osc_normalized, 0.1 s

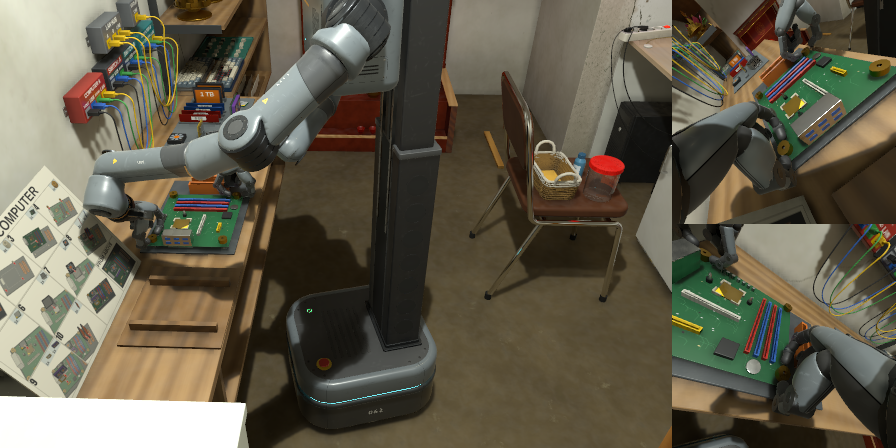R 340 -37 31, 0 -1 -100, 85 -52 0, 14, tips 16 25 107, 26 68 109, 6 44 70, -13 41 62. L 560 103 29, 0 -1 -100, 37 93 -1, 13, tips 17 -26 107, 26 -67 109, 6 -44 66, -13 -41 59. Base. Camera 365 1248 872, -18 -78 -60, -97 23 0

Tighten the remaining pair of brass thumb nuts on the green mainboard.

[0.001, 0.003, -0.001, 0.000, 0.000, 0.048, 0.70, 0.007, -0.002, 0.000, 0.000, 0.000, 0.000, 0.000, 0.000, 0.000, 0.000, 0.000, 0.000, -0.002, 0.001, -0.001, -0.001, -0.007, 0.049, 0.72, 0.000, 0.000, 0.000, 0.000, 0.000, 0.000, 0.000, 0.002, 0.011, 0.001, 0.001, 0.008, 0.000, 0.000, 0.000]
